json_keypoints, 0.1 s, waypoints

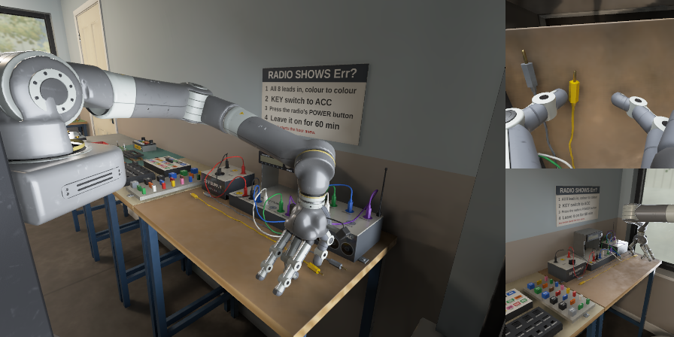R 346 -442 879, 0 0 -100, -84 55 0, 63, tips 0 -44 170, 30 125 157, 0 42 172, -30 125 157. Base. Camera -263 -508 1323, 90 32 -29, 34 -94 1
{"arm": {"points": [345.6, -441.8, 999.4, 380.6, -464.3, 879.4, 311.0, -419.1, 879.4], "thumb": [0.0, -44.3, 170.2], "index": [30.3, 124.9, 156.8], "middle": [0.0, 41.9, 172.0], "ring": [-30.3, 125.0, 156.7]}, "base": [0.0, 0.0, 0.000]}

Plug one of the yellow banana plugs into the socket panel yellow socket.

{"arm": {"points": [349.2, -443.1, 999.3, 379.7, -464.0, 879.3, 319.1, -422.0, 879.2], "thumb": [0.0, -39.3, 161.7], "index": [30.3, 125.0, 157.1], "middle": [0.0, 37.9, 164.0], "ring": [-30.3, 124.4, 156.9]}, "base": [-0.9, 0.0, 0.000]}
